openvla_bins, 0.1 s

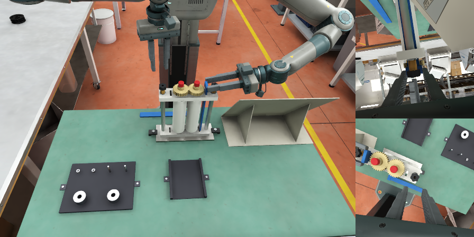R -66 -189 816, -4 67 74, -95 21 -24, 36. L 121 -130 864, -98 17 8, 7 74 -67, 41. Base. Camera 1602, 4 -67 -74

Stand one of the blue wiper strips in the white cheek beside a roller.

128 128 128 128 128 128 71 128 129 129 128 128 128 61 128 128 128
